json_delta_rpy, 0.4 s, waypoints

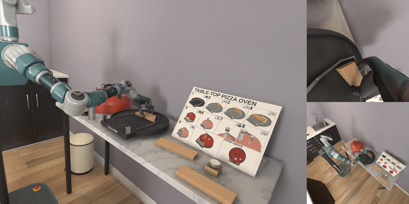R 621 -480 914, 3 -56 -83, 100 1 3, 50, tips 14 15 124, 24 80 126, 6 80 125, -10 43 56, -22 42 51. Base. Camera -137 -1206 1284, 72 65 -26, 69 -72 9

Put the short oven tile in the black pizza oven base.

{"arm": {"position": {"x": -0.6, "y": -0.2, "z": -0.5}, "grip": 0.65, "thumb": {"thumb_x": 0.1, "thumb_y": -8.4, "thumb_z": 0.1}, "index": {"index_x": 0.2, "index_y": 7.0, "index_z": 0.1}, "middle": {"middle_x": 0.1, "middle_y": 7.0, "middle_z": 0.2}, "ring": {"ring_x": 0.0, "ring_y": -1.0, "ring_z": 1.0}, "little": {"little_x": 0.5, "little_y": -0.2, "little_z": 0.2}}}
